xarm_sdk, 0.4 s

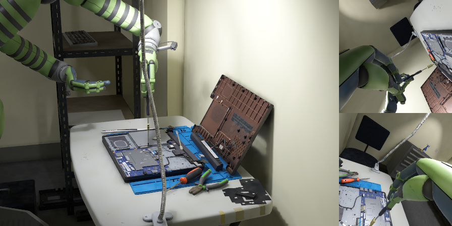R 651 -335 202, -13 -33 -94, -31 -88 35, 1, tips 17 33 147, 24 48 142, 6 50 141. L 532 -168 201, 90 -43 0, 43 90 1, 26, tips 15 -20 147, 23 -62 144, 7 -62 144. Camera 354 -1687 597, 25 92 -31, 97 -26 0
right.set_servo_cartesian([650.9, -335.2, 201.5, 159.4, 0.8, -19.9])
right.set_gripper_position(7)
right.move_thumb(17.3, 33.0, 146.5)
right.move_index(24.1, 48.0, 141.7)
right.move_middle(5.7, 50.1, 141.3)
left.set_servo_cartesian([531.8, -168.2, 200.6, 105.3, 89.6, 79.7])
left.set_gripper_position(191)
left.move_thumb(15.0, -20.4, 146.6)
left.move_index(22.7, -61.7, 143.9)
left.move_middle(6.7, -62.1, 143.8)

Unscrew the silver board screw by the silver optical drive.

right.set_servo_cartesian([651.7, -335.8, 195.0, 159.3, 0.7, -19.9])
right.set_gripper_position(0)
right.move_thumb(17.4, 47.2, 145.3)
right.move_index(21.0, 37.9, 136.8)
right.move_middle(5.7, 43.2, 138.0)
left.set_servo_cartesian([531.9, -168.2, 200.5, 104.5, 89.6, 78.9])
left.set_gripper_position(192)
left.move_thumb(15.2, -19.7, 146.3)
left.move_middle(6.6, -61.6, 143.8)
